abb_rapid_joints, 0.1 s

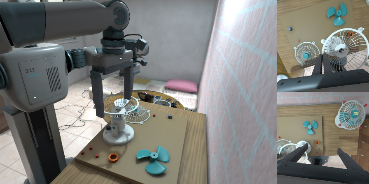R joints 116 18 -92 86 -66 97 -110, 597 -35 362, 0 0 -100, 0 -100 0, 128. L joints 100 58 -82 130 105 -96 -104, 447 265 236, 0 -5 -100, 3 -100 5, 6. Torso joints 675. Base. Camera 889 -386 611, -46 78 -41, 85 52 3
T_ROB_R: MoveAbsJ [115.5,17.7,-92.2,86.4,-66.1,96.9,-110.3], vmax, fine, tool0;
T_ROB_R: g_MoveTo 128.0;
T_ROB_L: MoveAbsJ [99.6,57.9,-82.0,130.5,105.0,-96.2,-104.0], vmax, fine, tool0;
T_ROB_L: g_MoveTo 5.9;
Set_torso [675.1];
Set_base [0.0,0.0,0.0];

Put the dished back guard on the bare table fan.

T_ROB_L: MoveAbsJ [98.3,58.3,-82.4,131.2,103.6,-95.2,-104.0], vmax, fine, tool0;
T_ROB_L: g_MoveTo 0.0;
Set_base [-0.1,-0.1,0.0];
